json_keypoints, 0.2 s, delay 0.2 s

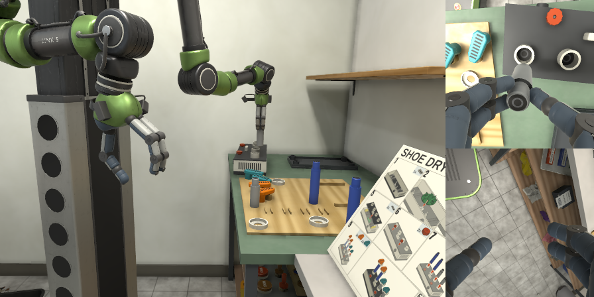R 199 -218 239, 37 0 -93, 93 0 37, 60, tips 0 -39 145, 12 38 146, -12 38 146. L 234 636 217, 1 -5 -100, -19 98 -5, 15, tips 0 18 145, 12 -14 147, -12 -14 146. Base. Camera 520 -685 396, -32 92 -21, 94 33 1
{"right": {"points": [154.4, -218.6, 350.8, 161.9, -218.5, 224.6, 235.9, -218.5, 254.1], "thumb": [0.0, -39.1, 145.1], "index": [11.5, 37.6, 146.3], "middle": [-11.5, 37.6, 146.3]}, "left": {"points": [233.4, 642.2, 336.4, 230.8, 653.3, 215.7, 237.5, 619.3, 217.4], "thumb": [0.0, 17.6, 144.8], "index": [11.5, -14.0, 146.7], "middle": [-11.5, -14.4, 146.5]}, "base": [0.0, 0.0, 0.000]}

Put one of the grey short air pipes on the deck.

{"right": {"points": [154.3, -218.2, 350.8, 161.7, -218.2, 224.6, 236.0, -218.2, 254.2], "thumb": [0.0, -39.6, 144.9], "index": [11.5, 37.4, 146.4], "middle": [-11.5, 37.4, 146.4]}, "left": {"points": [198.1, 729.1, 318.4, 197.6, 732.9, 198.1, 200.2, 713.1, 199.1], "thumb": [0.0, 12.7, 142.7], "index": [11.5, -8.3, 144.6], "middle": [-11.5, -9.9, 144.2]}, "base": [0.0, -0.1, 0.000]}
